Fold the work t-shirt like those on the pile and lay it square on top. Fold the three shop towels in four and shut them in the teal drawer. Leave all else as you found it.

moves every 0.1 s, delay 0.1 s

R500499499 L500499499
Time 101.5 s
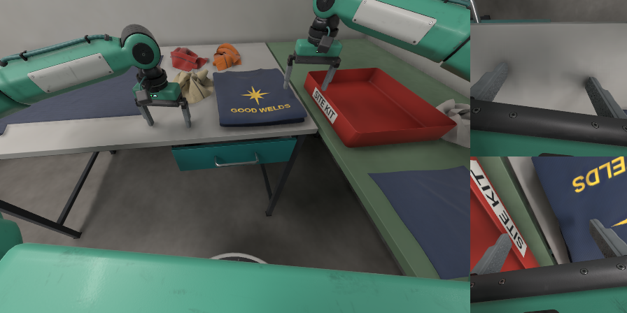C550 R556572385500600500400500508110e616529314 L448588359499600500400499508110e368545314 E504551

E510496
E535486
E569473
E600462
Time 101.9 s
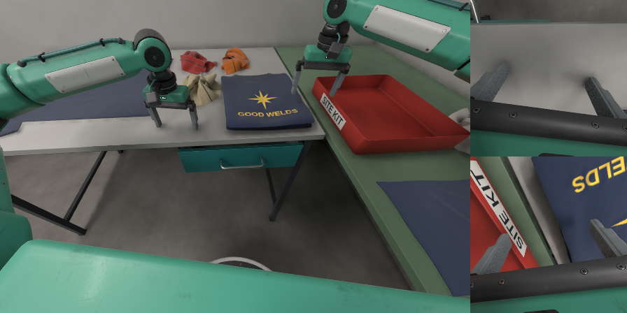C548 R568573379500600500401500516110e622529305 L457589362499600500401499515110e374545323 E509549

E617455
E616455
E597463
E562476
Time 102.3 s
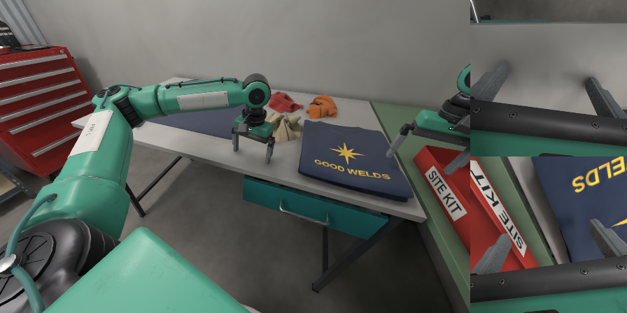C538 R626576331500600500419500559110e641533239 L520592365499600500419499558110e428548368 E536538

L500499499
hold
hold
hold
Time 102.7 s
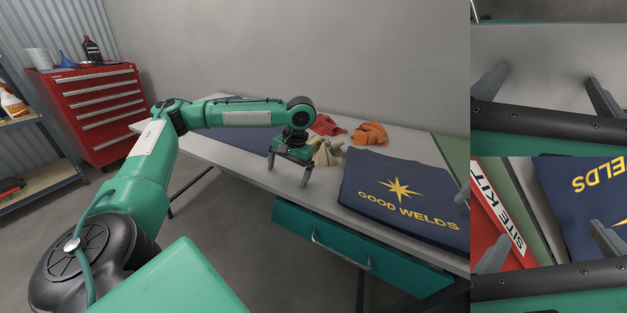C534 R640577309500600500429500571110e640534217 L541593360499600500429499570110e450549377 E545535

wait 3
E489501
E469502
E441503
E411504
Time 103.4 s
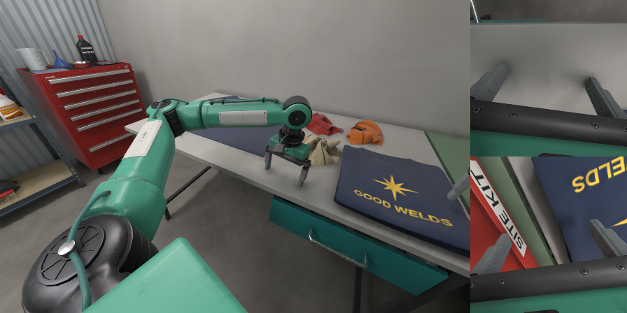C534 R637577315500600500427500568110e641534223 L535593361499600500426499567110e445549374 E543535

E384505
E361506
E344507
E334508
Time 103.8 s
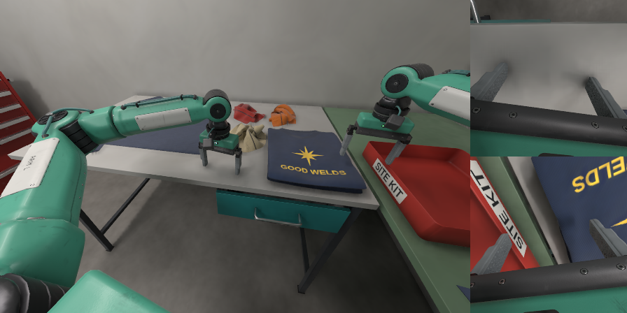C535 R588577365500600500405500530110e631533284 L476593364499600500404499529110e389549337 E517536

E330508
E334508
E345508
E363507
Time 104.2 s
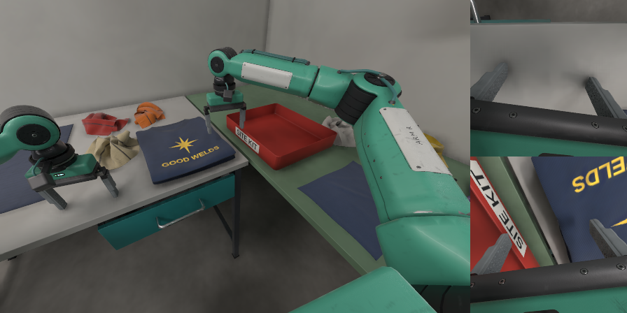C537 R478576390500600500408500460110e564533357 L395592316499600499409499459110e346548238 E476538

E386506
E414504
E446502
hold
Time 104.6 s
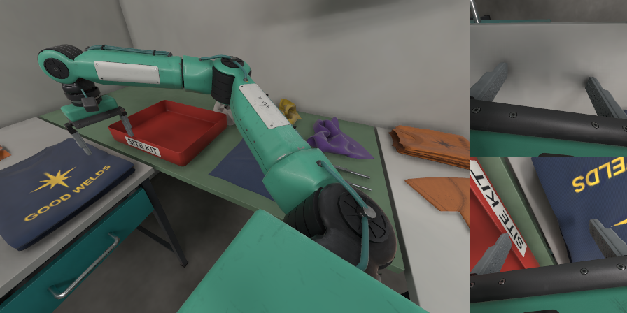C539 R400576357500600500442500419110e491532372 L367592251500600499442499418110e364548159 E445540

hold
hold
hold
hold
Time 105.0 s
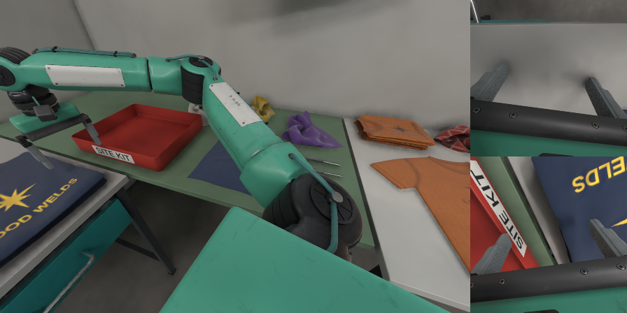C539 R389576347500600500450500414110e478532371 L365592238500600499450499413110e372548146 E440540

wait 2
R501498500 L501498500
R501495500e498497499 L501494500e499496502
R501490500e498492499 L501490500e499491501
R501486500e498487499 L501486500e499487501
R501483500e498484500 L501483499e499484501
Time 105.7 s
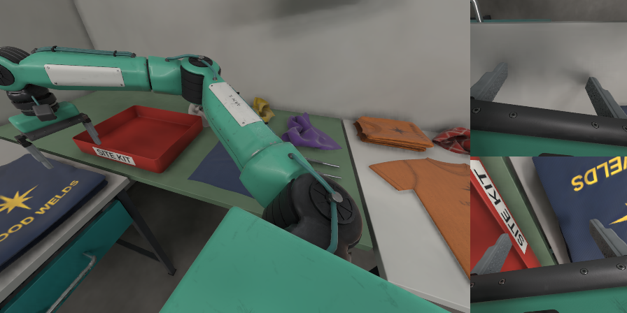C539 R389575347500600500450500414110e478533371 L366591238500600499450499413110e372548147 E440540

R501479500e498481500 L501479500e499480501
R502475499e498478499 L501475500e499477502
R502472499e498477498 L501473500e499477502
R501472500e498478498 L501472500e500478502
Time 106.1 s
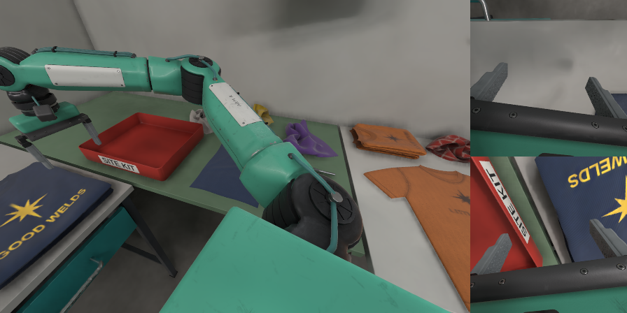C539 R389575347500600500450500414110e478533371 L366591238500600499450499413110e372549146 E440540

R501477500e498481499 L501477500e499480502
R501479500e498481499 L501478500e499480502
R501480500e498480499 L501479500e499480501
R501478500e498480499 L501479499e499480501
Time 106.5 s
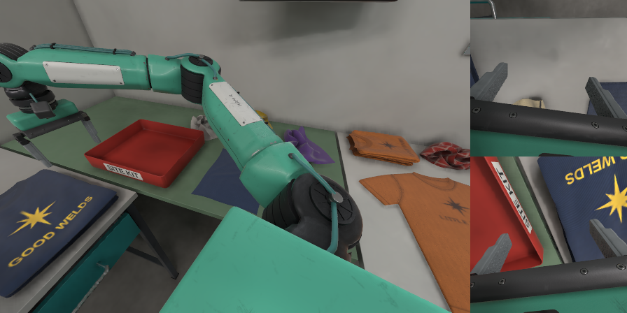C539 R389574347500600500450500414110e478533371 L365590238500600499450499413110e372548147 E440540

R501478500e498480499 L501479499e499480501
R501477500e498479499 L501477500e499479502
R501478499e498480499 L501477500e499479502
R501478499e498480499 L501478500e499479502
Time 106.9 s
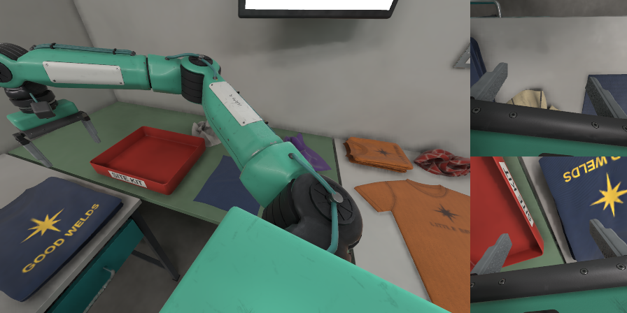C539 R389574347500600500450500414110e478533371 L366590238500600499450499413110e372549147 E440540

R501478500e498480499 L501479500e499479502
R501477500e498479499 L501477500e499479502
R501477500e498479499 L501476500e499478502
R501476500e498479499 L501476500e499478502
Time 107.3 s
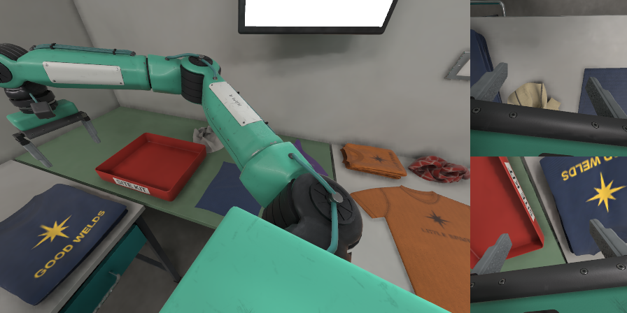C539 R389574347500600500450500414110e478533371 L365590238500600499450499413110e372549147 E440540

R501476500e498479499 L501476500e499478502
R502477500e498479499 L502477499e499478502
R502478499e498479499 L502477499e500478501
R501479499e498480499 L501479500e499480502
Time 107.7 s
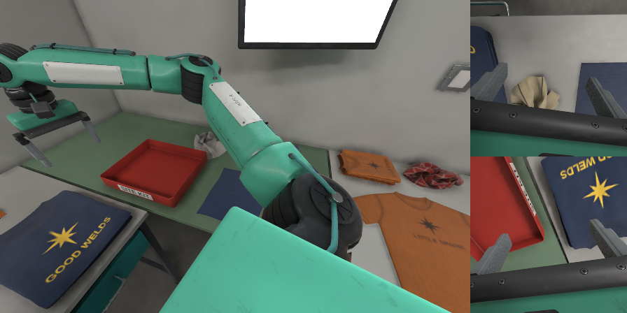C539 R389574347500600500450500414110e478533371 L366590238500600499450499413110e372549146 E440540

R501478500e497480499 L501479500e499480502
R501477500e498479499 L501477500e499478502
R501477500e498479499 L501477500e499478502
R502477500e498479499 L501477500e499479502
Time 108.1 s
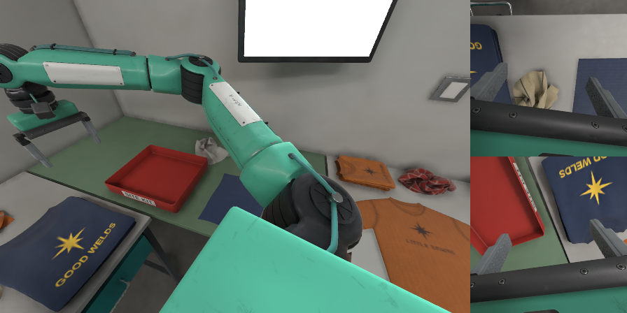C539 R389574347500600500450500414110e478533371 L366590238500600499450499413110e372549146 E440540

R501477500e498479499 L501477500e499479502
R501478500e498479499 L501477500e499479502
R501478499e498479499 L501478500e499478502
R502481499e498480500 L501481499e499479501
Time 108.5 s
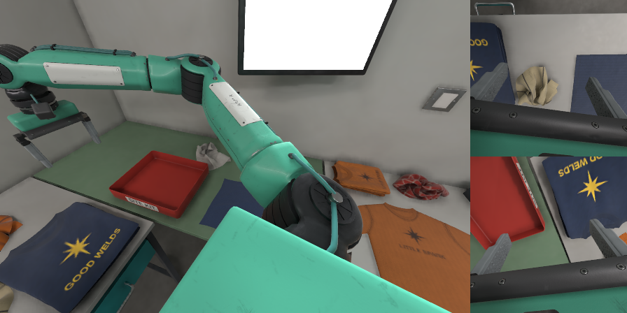C539 R389574347500600500450500414110e478533371 L366590238500600499450499413110e372549146 E440540

R502485500e498485500 L502485499e499484501
R501490500e498491499 L502490500e499490502
R501494500e497496498 L501494500e499495502
hold
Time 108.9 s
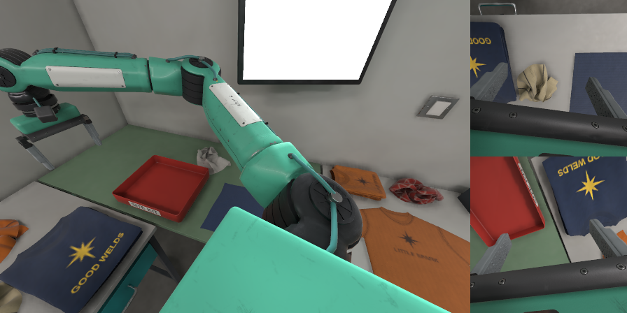C539 R389576347500600500450500414110e478533371 L366592238500600499450499413110e372548146 E440540

hold
hold
E505501
E523505
E552510
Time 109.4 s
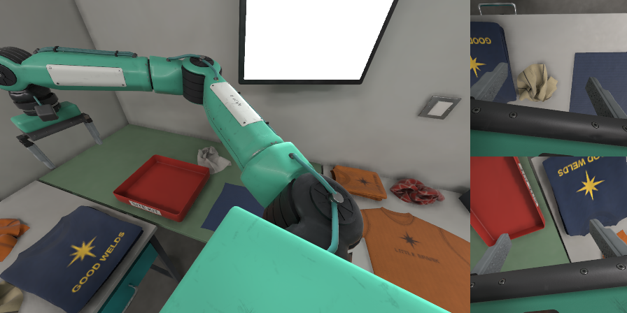C539 R390575348500600500449500414110e480532371 L366592239500600499449499414110e371548148 E441540

E584516
E614521
E637526
E652528
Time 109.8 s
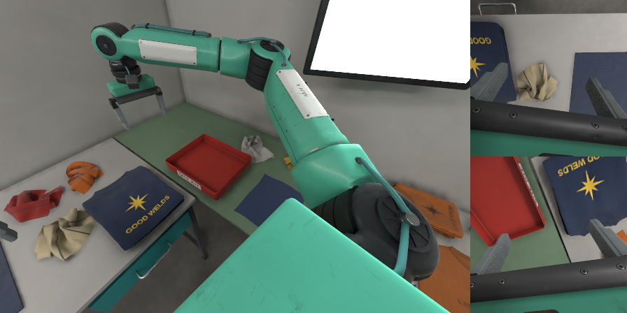C543 R439574381500600500421500438110e531531370 L377590288500600499422499438110e350547200 E461544

E657529
E652528
E637526
E612521
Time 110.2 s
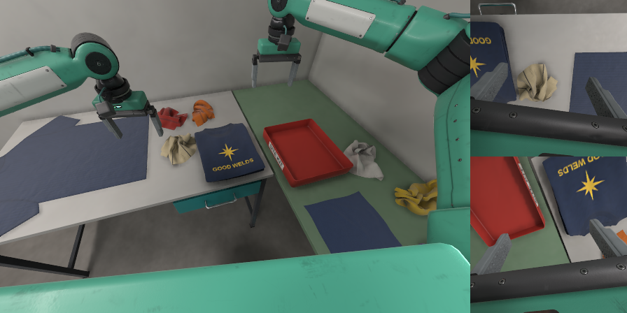C550 R543572389500600500400500500110e609529324 L437588354499600500400499499110e362545301 E499551

E581516
E548509
hold
hold
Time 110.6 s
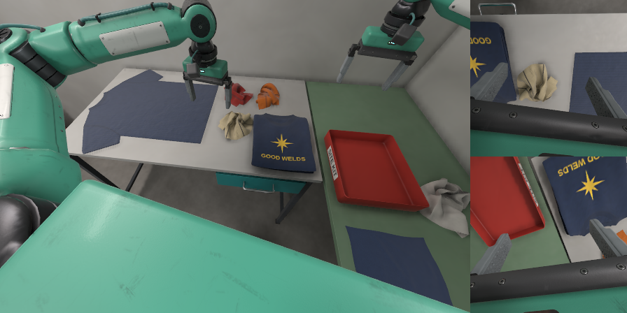C554 R593571366500600500406500534110e633528283 L481587369499600500406499533110e392543345 E519555

hold
hold
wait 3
B501504501
B504511502
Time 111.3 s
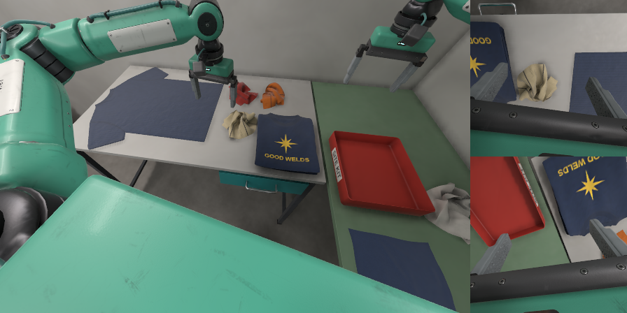C554 R595571365500600500406500535110e633528280 L483587369499600500406499534110e394543347 E520555

B507518503
B509525505
B512532506
B514538507
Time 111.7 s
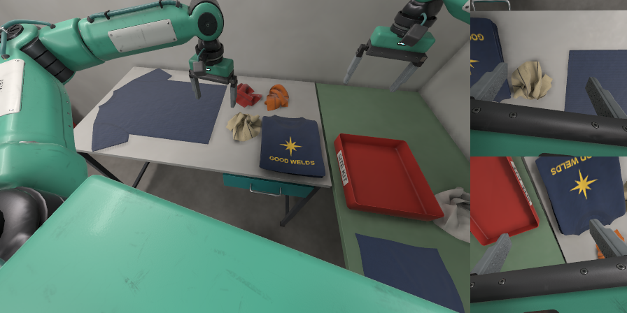C554 R595571365500600500406500535110e633528281 L483587369499600500406499534110e394544348 E520555

B516543508
B518549510
B519554510
B520558511
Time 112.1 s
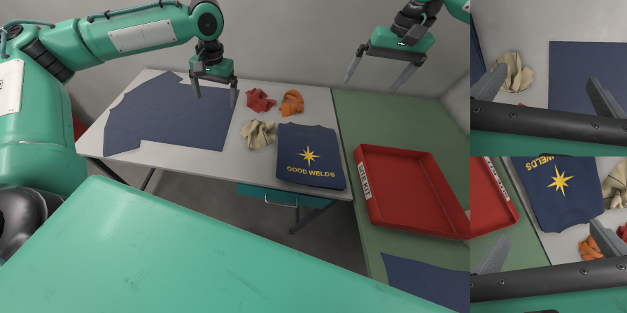C554 R595571365500600500406500535110e633528281 L483587369499600500406499534110e394543348 E520555

B522561512
B524565513
B524567512
B524567512
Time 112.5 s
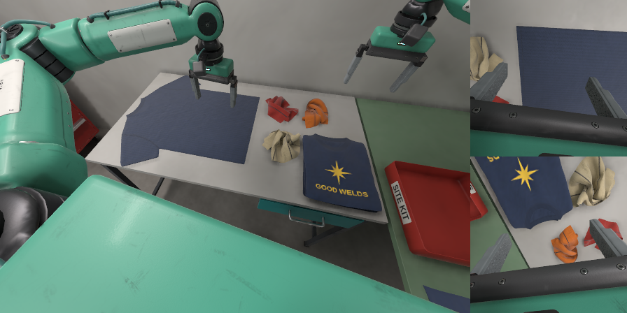C554 R595571365500600500406500535110e633528281 L483587369499600500406499534110e394543348 E520555

B524568513
B524568514
B524568513
B524565512
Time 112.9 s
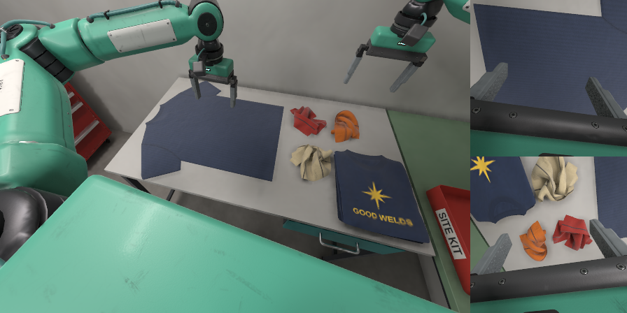C554 R595571365500600500406500535110e633528281 L483587369499600500406499534110e394543347 E520555

B523564512
B521560512
B520557511
B519551510
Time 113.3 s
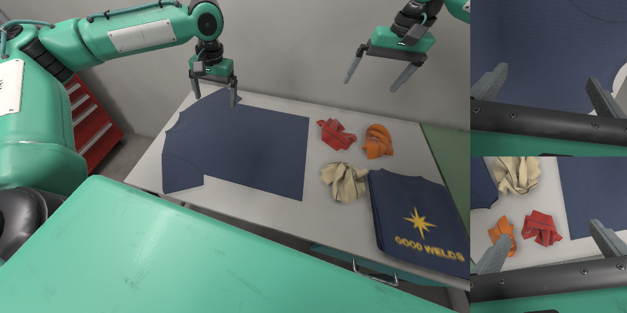C554 R595571364500600500406500535110e633528280 L483587369499600500406499534110e394543347 E520555

B517546509
B515541508
B512534506
B511529505
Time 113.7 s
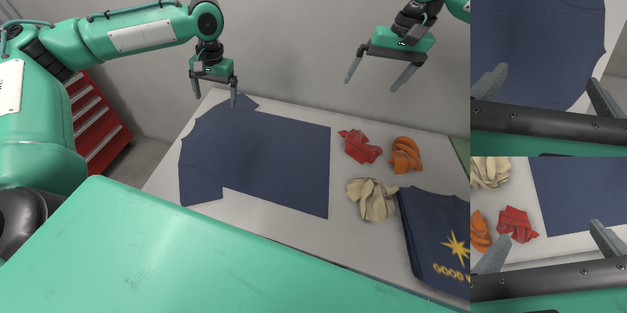C554 R595571364500600500406500535110e634528280 L484587369499600500406499534110e395543346 E520555

B508522504
B505514503
B502507502
hold
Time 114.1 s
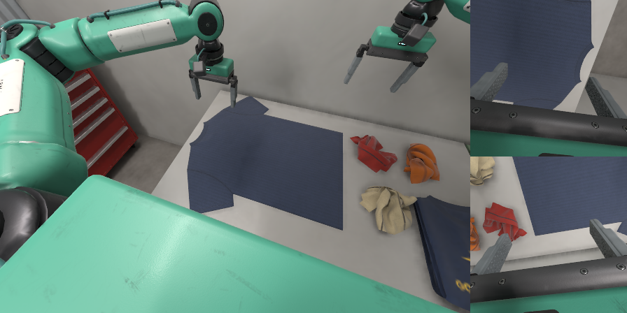C554 R595571364500600499406500535110e634528279 L484587369499600500406500534110e395543346 E520555

hold
hold
hold
hold
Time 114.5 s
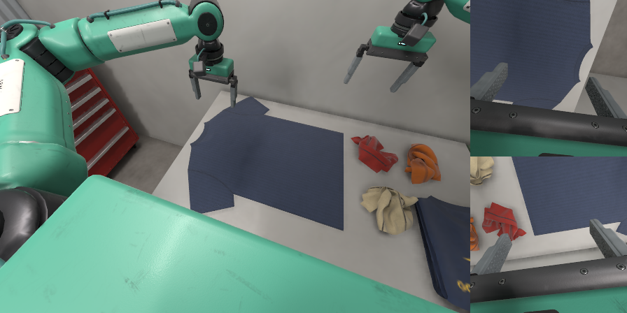C554 R595571365500600500406500535110e633528281 L483587369499600500406499534110e394543347 E520555

E489502
E466505
E439509
E424511
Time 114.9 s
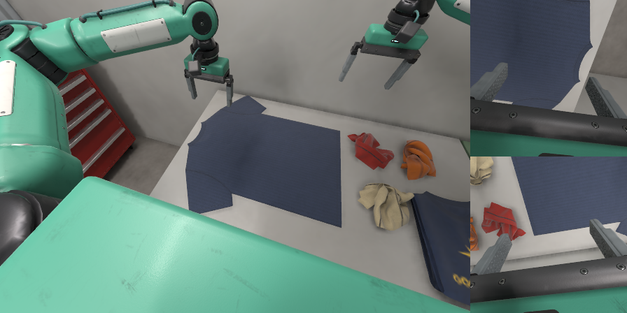C554 R589571369500600500405500531110e631528286 L477587368499600500405499530110e389543342 E518555

E432510
hold
hold
hold
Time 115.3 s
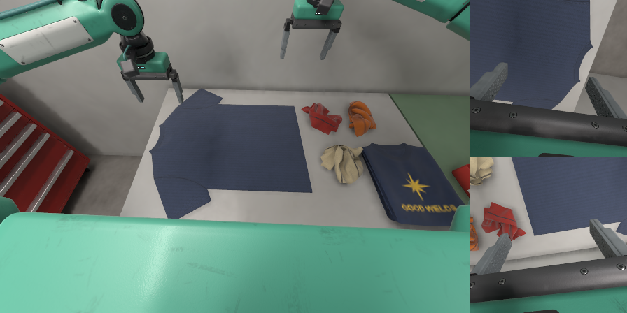C557 R549570389500600500400500503110e612527321 L442586358499600500400499503110e364543308 E501558

hold
hold
hold
hold
R505505493501500500497 L501505495500499500497
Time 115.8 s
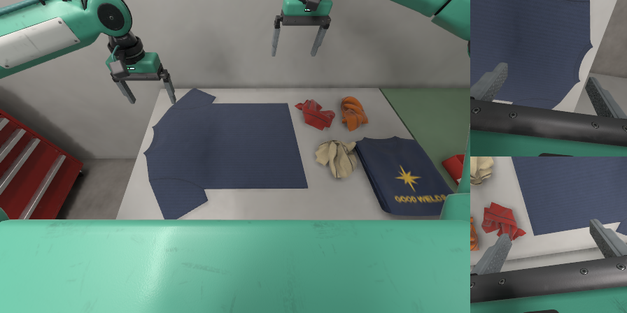C557 R545570390500600500400500501110e610527324 L439586356499600500400499500110e362543305 E500558

R509512488502500500500 L502512490500498500492
R513518482503500500495 L502519485500497500500
R515523477504500500488 L503524482500496500494
R517528474504500500500 L503528479500496500500
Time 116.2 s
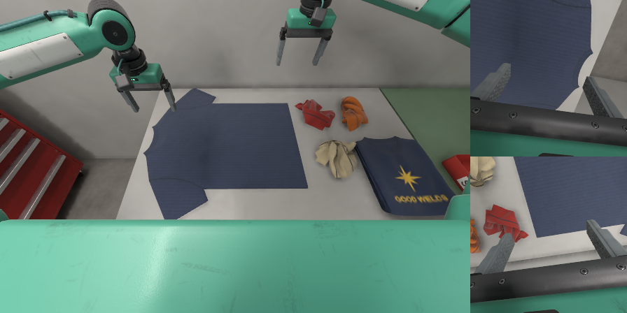C557 R549576385501600503400500501095e616529321 L439593352499600500400499497096e361545304 E500558

R518531472504499501493 L502531477500495500494
R517532471504499501500e528514480 L502531477500495500500
R516533471504500500493e525512480 L503531476500495500493
R515533471505500500500 L503530475500495500500
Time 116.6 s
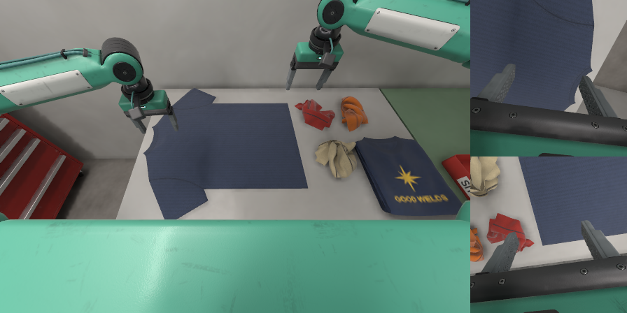C557 R556590373500600510400500500081e629536313 L440606343499600500401499490083e358551301 E500558

R514534471505500500493 L503530474500495499494
R512534471505500500500 L503530474500495499500e496509494
R511534471504500500493 L503530474500495500494e496510495
R510535472504499500500 L503528474500495500500
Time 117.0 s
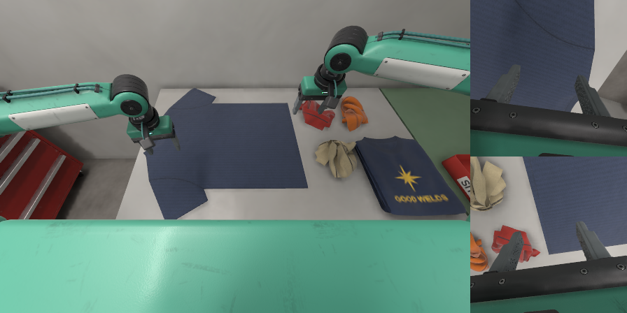C557 R562605361500598517400500500067e639542304 L441620333500600500402500482071e356556298 E500558

R508535472505499500493 L504529473500495500494
R506536471505500500500 L503529473500495500500
R505535472505500500500 L503527473500495500496
R504536473506500500500 L503527472500493500500
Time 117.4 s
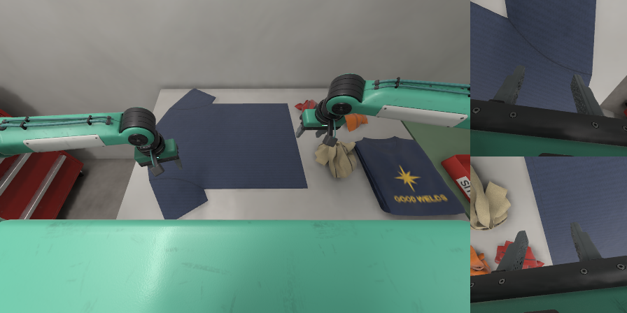C557 R565621349500597525400500500060e646550296 L443633321500600500403500475061e355562296 E500558

R502536473507500501495e508516487 L504527471500491500497
R502536473508500501500 L504526470500491499500e501515497
R502536473509500500500 L504525470500491499496
R500536473508500500500 L504524471500490500500
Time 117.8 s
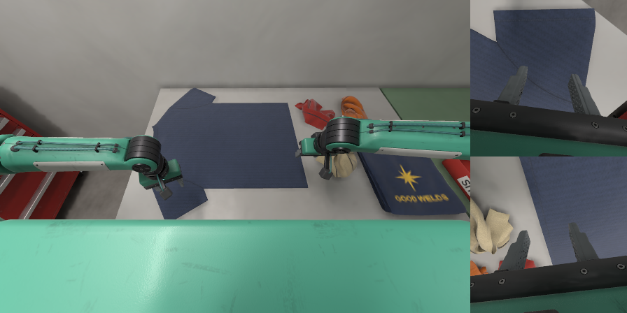C557 R566637338500594535400500499055e650557290 L444644309500600500407500463054e355569295 E500558

R499536474508500500496 L504525470499490500500
R499533476508500500500 L504523471499491500500
R499530478507500500500 L504520474500493500496
R498524483506500500500 L503515479500494500500
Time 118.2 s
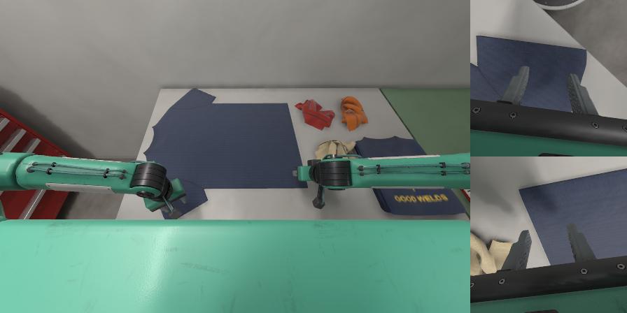C557 R566652328500589546400500499051e650567286 L446655297500600500413500450050e356578293 E500558

R498518487504500500500 L502511484500495500500
R499509493502500500500 L501506491e502503501
hold
hold
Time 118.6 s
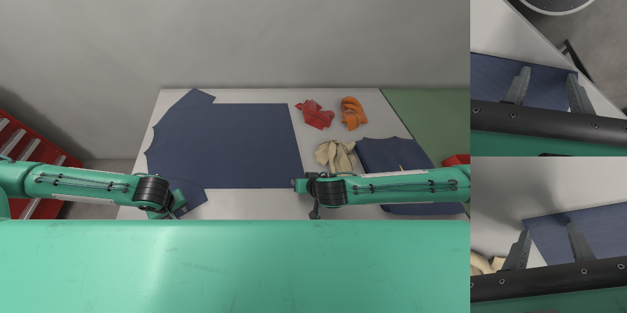C557 R565659323500587550400500499051e650574285 L447659292500600500416500445050e357583292 E500558

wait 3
L500499499
R500498499
L500499499
hold
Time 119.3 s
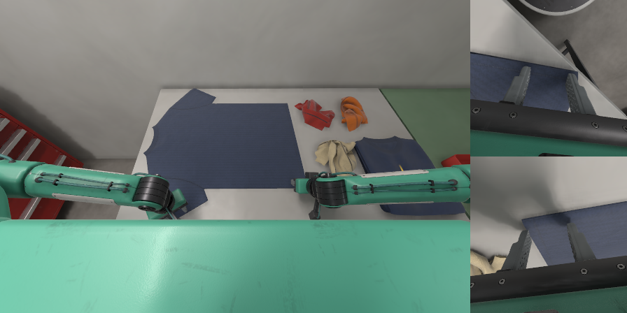C557 R565659323500587550400500499051e650574285 L447659292500600500416500446050e357582292 E500558

hold
R499501499 L500501500
R497503499 L500503502
R497505499 L500505503
R498505499 L500505502
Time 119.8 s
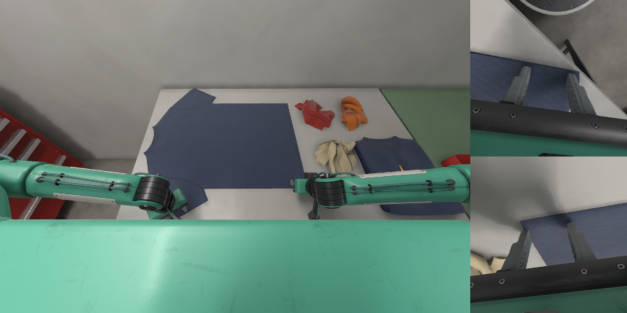C557 R565660323500587550400500499051e649574286 L447660293500600500416500446050e357583293 E500558

R499505499 L500504500
R499503499500500500497 L500503499
R500503499500500500509 L499502500
R500502499 L499502500
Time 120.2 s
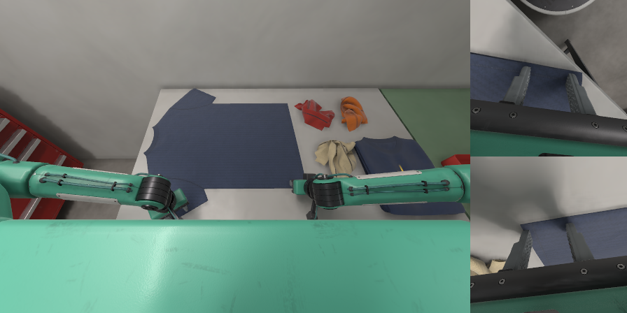C557 R564661323500586550400500499048e648576287 L447662293500600500416500446050e358583293 E500558

hold
hold
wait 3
R500502499500500501494 L500502500500500500494
R498502499
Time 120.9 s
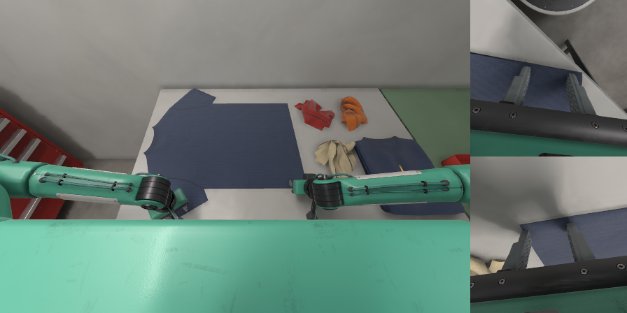C557 R564661323500586551400500499050e648576287 L447662294500600500416500446047e358583293 E500558

R497502499499500500494 L500502499501500500494
R497501499
R496501500500500501494 L499501499500500500495
R496502500500500501500
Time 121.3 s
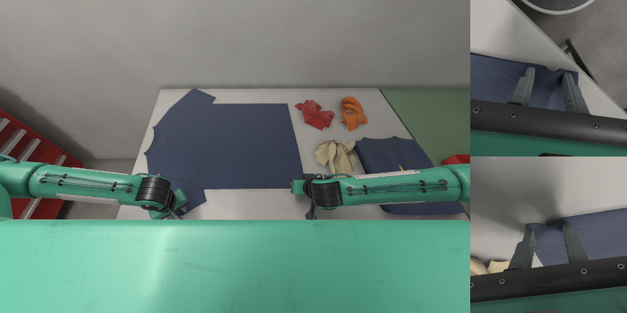C557 R563661323500586550400501499033e648576287 L447662293500600500416500446033e358583293 E500558

R497501499500500500495 L499502500500500500495
R497501499
R496502499500500501495 L499502500500500500494
R496502499
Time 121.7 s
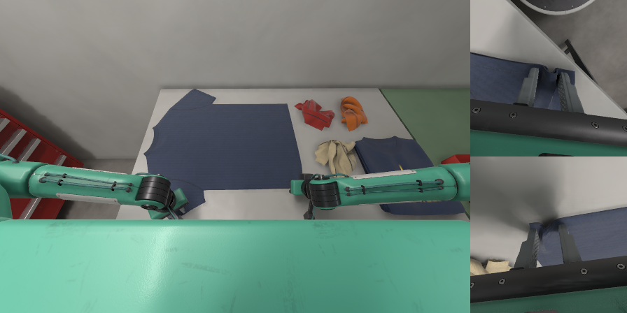C557 R562661323500586551400501499023e647577289 L447662294500600500416500446023e358583293 E500558

R496501499499500500494 L500501499500500500495
R496502500
R497502500500500501495 L499502499500500500494
R497502499 L499502499
